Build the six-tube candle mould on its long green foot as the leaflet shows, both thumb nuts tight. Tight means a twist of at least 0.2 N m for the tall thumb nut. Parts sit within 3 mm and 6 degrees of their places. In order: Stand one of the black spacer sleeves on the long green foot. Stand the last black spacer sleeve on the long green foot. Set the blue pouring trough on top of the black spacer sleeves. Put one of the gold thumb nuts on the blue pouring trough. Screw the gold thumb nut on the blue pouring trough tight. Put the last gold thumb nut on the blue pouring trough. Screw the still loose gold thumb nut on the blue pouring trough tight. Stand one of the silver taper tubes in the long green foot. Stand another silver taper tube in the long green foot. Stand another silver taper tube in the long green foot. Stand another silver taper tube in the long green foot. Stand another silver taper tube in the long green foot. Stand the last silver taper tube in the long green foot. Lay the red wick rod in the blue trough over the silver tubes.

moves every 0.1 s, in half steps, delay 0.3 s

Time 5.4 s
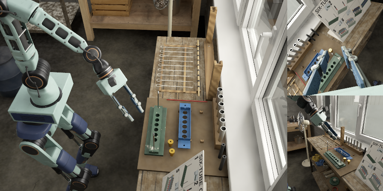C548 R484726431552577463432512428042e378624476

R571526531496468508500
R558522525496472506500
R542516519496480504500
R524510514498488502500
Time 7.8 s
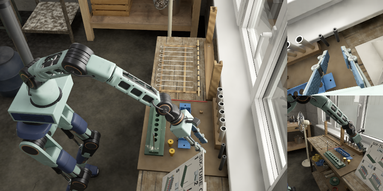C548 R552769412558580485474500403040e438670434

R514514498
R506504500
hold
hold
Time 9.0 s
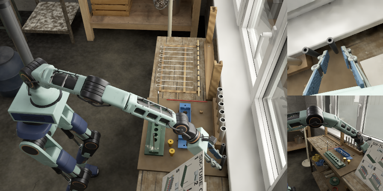C548 R567787406559579485476500403040e447696431

hold
R500500500500500500468
hold
hold
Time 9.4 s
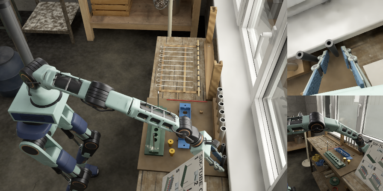C548 R569790405560579485476500403040e448700431

hold
hold
hold
hold
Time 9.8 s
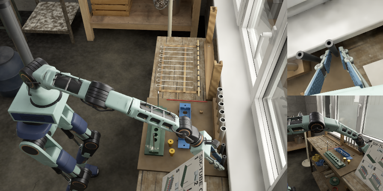C548 R569790405560579485476500403016e448700431

hold
R500480502
R500456502
R500430502
R496418502
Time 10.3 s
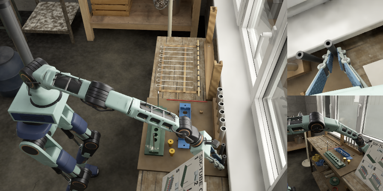C548 R569789405560579485476500403015e448699431

R482412506
R466412511
R440432517
R420454524
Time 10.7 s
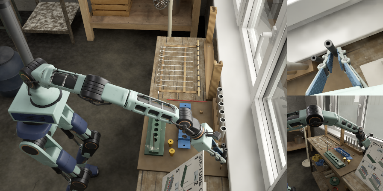C548 R568771406560579485476500403015e444686431

R410464526
R411466528
R411468528
R411468528
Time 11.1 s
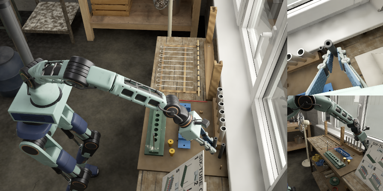C548 R552759411561578485476500403015e432664432

R411468528
R409466528
R411466530
R411468528
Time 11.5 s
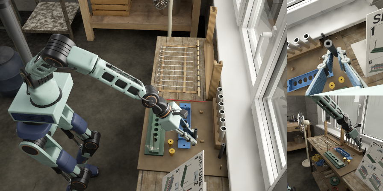C548 R533751417560578485476500403015e418647438

R413468528500500502500
R413468528
R419470528
R428476523e428478517
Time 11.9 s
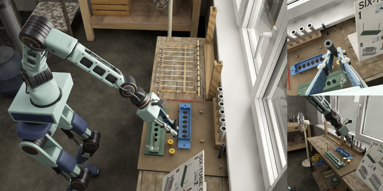C548 R513744423560578485476500403015e402635446

R448482517e444488505
R464488511e458494501
R484494506e480498496
hold
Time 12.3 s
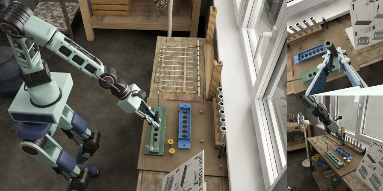C548 R497738428560578484476499403015e387629452

hold
R500500500
hold
R500502500
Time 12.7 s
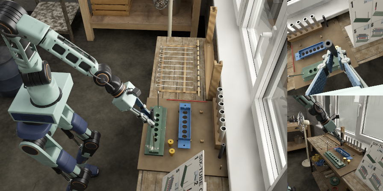C548 R495737428560579485476500403015e384628452

R502520500
R504540500
R504546502
R502538502
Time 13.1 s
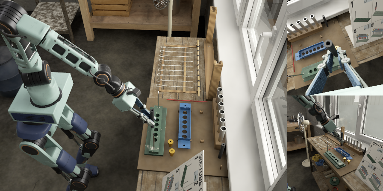C548 R495739428560579485476500403015e386629452

R500520500
hold
hold
hold
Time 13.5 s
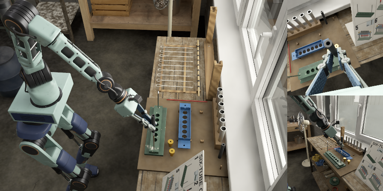C548 R496747429560579485476500403015e394629455

hold
R500504500502500500500
R500510500
R500512498
R500512502
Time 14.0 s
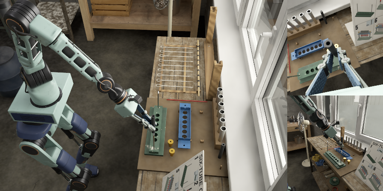C548 R496747429560579485476500403015e394629454

R500510500
R500510500500502500500
R500510500
R500506500
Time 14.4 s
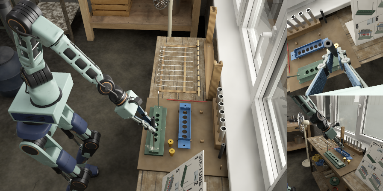C548 R496750429560579486476501403015e396630456

hold
hold
R500520500
R500540500
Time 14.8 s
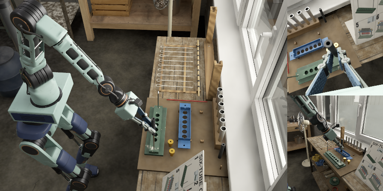C548 R496751429560579485475501403015e399630457

R500558500
R500564500
R500570498
R500570498
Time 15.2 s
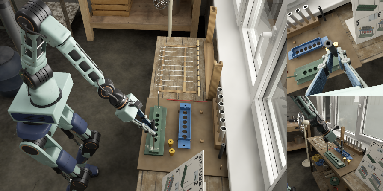C548 R496757429560579486476501403015e407632460

R498566498e568540511
R500560498e562540513
R500548498e548534509
R500530498500500500527e530524507
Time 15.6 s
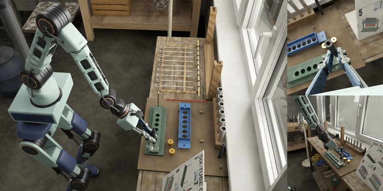C548 R496773429560579486476501403015e422640462

R500514498
hold
hold
hold
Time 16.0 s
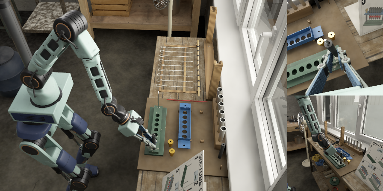C548 R496782428560579486476501403023e429646463

hold
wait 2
R500480500
R500456500
R498432502
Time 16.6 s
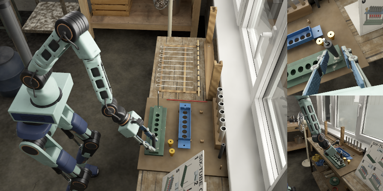C548 R496782429560579486476501403042e429646464

R500418502
R508412500
R524416498500498500503
R554454493500494500503
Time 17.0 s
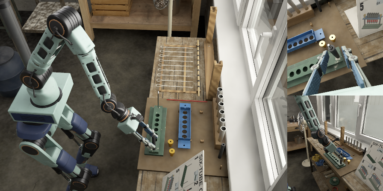C548 R496771429560579485476501403042e417637464

R586492486500492500503
R598522486502492502496
R600524486500492500495
R596522486500492498500e545562423
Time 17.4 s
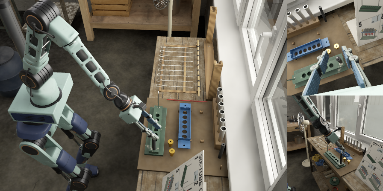C548 R507758427560579487479500402045e411635456

R598524492500492498500
R596526488500492500500
R598526490500490500500
R600528488500492498500
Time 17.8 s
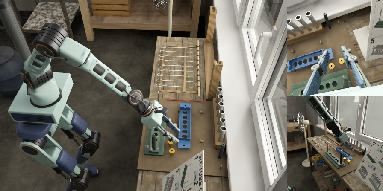C548 R526762425560579490484500401040e420649437

R598528490500492498500
R590532494500492498500
R574536495500494498500
R554534501
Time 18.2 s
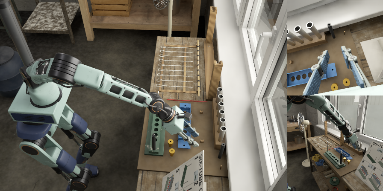C548 R547767422560580493489500401040e430670424

R534528503498498498500
R516518504
hold
hold
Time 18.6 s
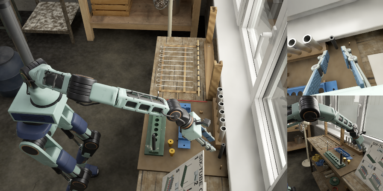C548 R561774420560580496492500400040e438685424

hold
hold
hold
R512518500
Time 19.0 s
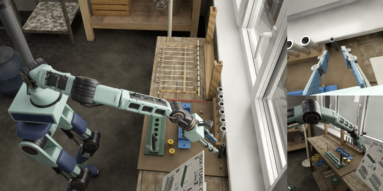C548 R562775420561579495492500400040e439685424

R524536498
R532546497
R532540495
R526534498
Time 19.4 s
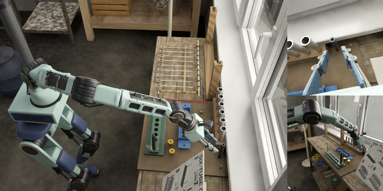C548 R564778420560579495493500400040e441690425

R520528496
R512516498
hold
hold
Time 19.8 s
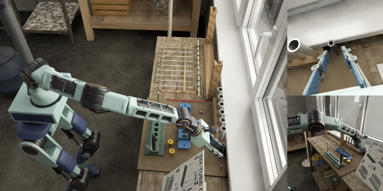C548 R570787420560580496493500400040e446700428

R500498502500500500468
R500500500
R500500500
hold
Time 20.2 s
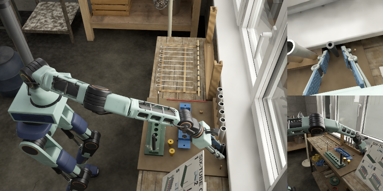C548 R571788419560580495493500400040e447701428

hold
hold
hold
hold
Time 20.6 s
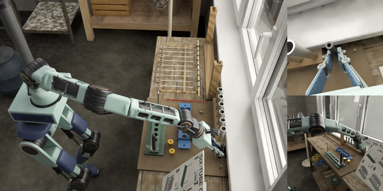C548 R571788419560580495493500400015e447701428

R500478502
R500452502
R500424502
R496410504
R480408516
R463418535500498500500
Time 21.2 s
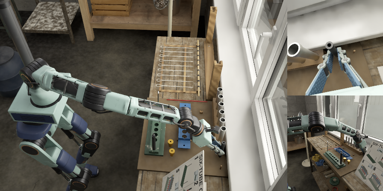C548 R571781419560580495493499400015e445696428

R447440555
R435462567
R429472571500498502500
R425472573
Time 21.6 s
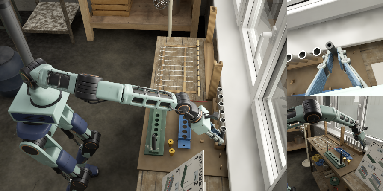C548 R565762425561579495493499400015e438677428

R427472571502498502500
R429472573502498502500
R427472575
R429472573500498502500
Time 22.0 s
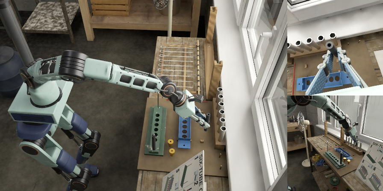C548 R550755441562579496494499400015e428657436

R429472573500496502500
R429472573
R429472573500498502500
R431472575
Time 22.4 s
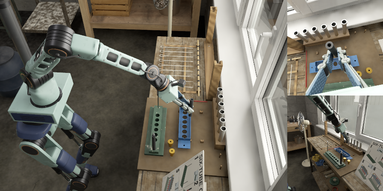C548 R534748457562579497496500400015e418642449

R429472575500498502500
R431474575
R435476569500498502500
R443478561
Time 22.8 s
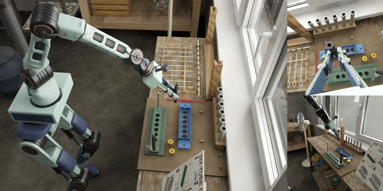C548 R519742473561579498497500400015e405631462

R455482549500498502500
R471488535
R486496518
R496500506502498500500
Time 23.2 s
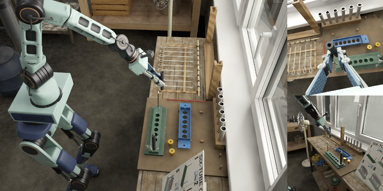C548 R505736487561579498498499400015e394626471

hold
hold
hold
hold
